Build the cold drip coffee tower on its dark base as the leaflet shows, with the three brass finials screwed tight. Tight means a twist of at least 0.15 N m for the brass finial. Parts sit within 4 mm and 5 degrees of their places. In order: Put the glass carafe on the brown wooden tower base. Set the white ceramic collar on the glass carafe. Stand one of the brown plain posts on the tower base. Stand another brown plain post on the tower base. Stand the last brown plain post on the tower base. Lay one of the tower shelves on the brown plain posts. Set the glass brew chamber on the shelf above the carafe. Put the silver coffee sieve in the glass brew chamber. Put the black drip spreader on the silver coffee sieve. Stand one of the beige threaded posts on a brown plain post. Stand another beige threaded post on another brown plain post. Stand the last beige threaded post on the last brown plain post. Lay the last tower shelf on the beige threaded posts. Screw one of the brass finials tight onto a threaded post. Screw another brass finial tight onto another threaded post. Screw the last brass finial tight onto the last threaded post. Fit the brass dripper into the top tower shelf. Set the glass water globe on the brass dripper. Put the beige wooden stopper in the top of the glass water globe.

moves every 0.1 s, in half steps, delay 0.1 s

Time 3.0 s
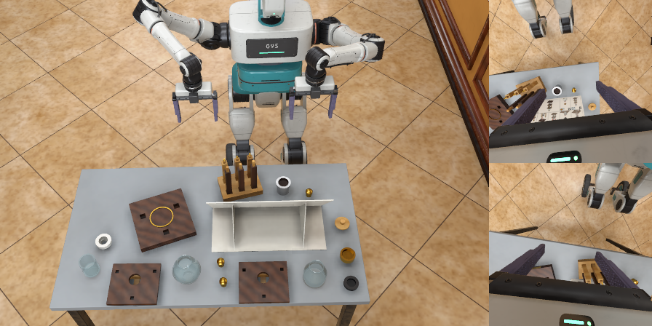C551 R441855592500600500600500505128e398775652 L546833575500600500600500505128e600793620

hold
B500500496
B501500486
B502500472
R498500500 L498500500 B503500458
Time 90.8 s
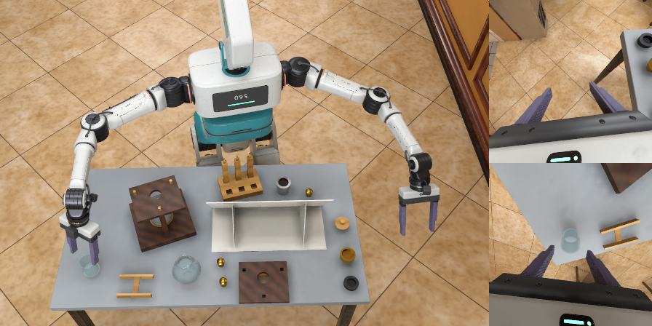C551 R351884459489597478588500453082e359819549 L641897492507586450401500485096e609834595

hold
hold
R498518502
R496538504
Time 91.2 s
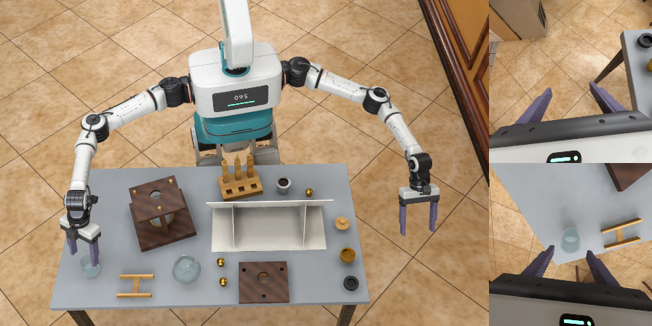C551 R351884459488597477588500453082e359819550 L641897492507586450401500485096e609834595

R498558502
R500566500
R500556500
R500536500
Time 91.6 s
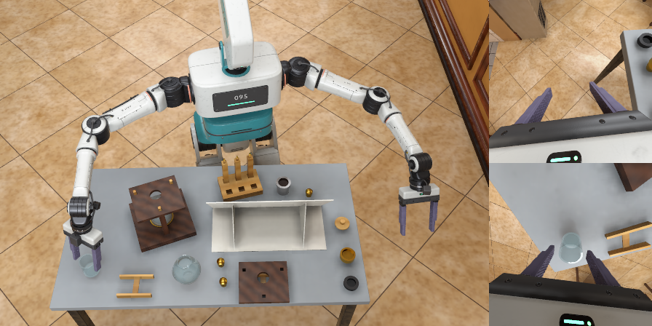C551 R351898459488597477588500453082e359824549 L641897492507586450401500485096e609834595

R500518500
hold
hold
R500500500498500500460
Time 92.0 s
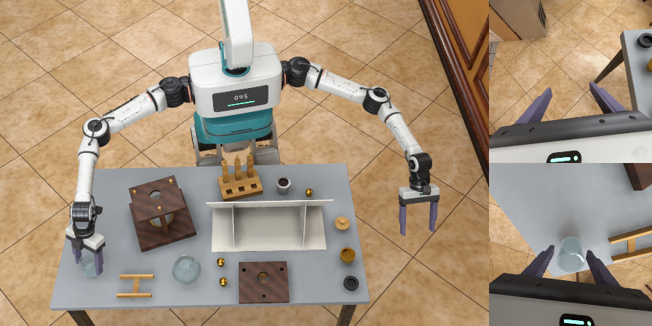C551 R350901459488597477588500453082e359824549 L641897492507586450401500485096e609834595

R500500500500500500460
R500500500500500500460e500494496
Re498494500
R500500500500500500460
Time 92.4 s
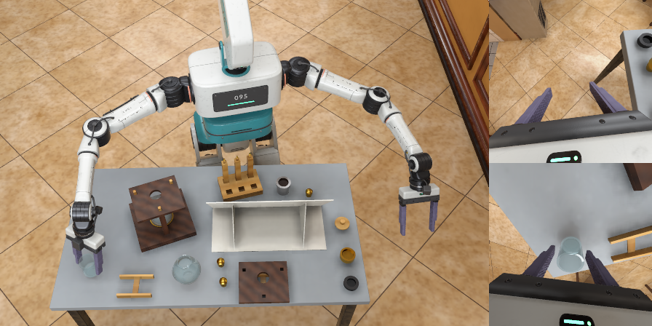C551 R351901459488597477588500453067e359824549 L641897492507586450401500485096e608833595

R500500500500500500490
R500500500500500500490
R500500500500500500490
hold
hold
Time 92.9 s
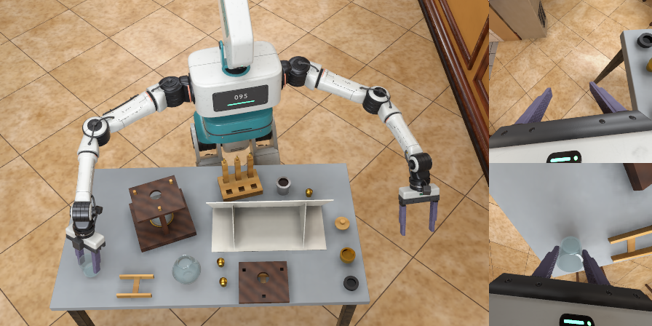C551 R351901459488596477588500453057e359824549 L641897492507586450401500485096e608833595

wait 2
R500482500
R500458502
R504430504
R508412505
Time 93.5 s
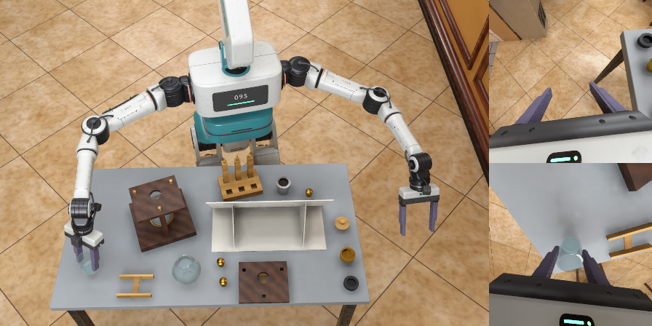C551 R351892460488596476588500453057e358821551 L641897492507586450401500485096e608833595

R511404509
R517404516
R520410520
R526418524
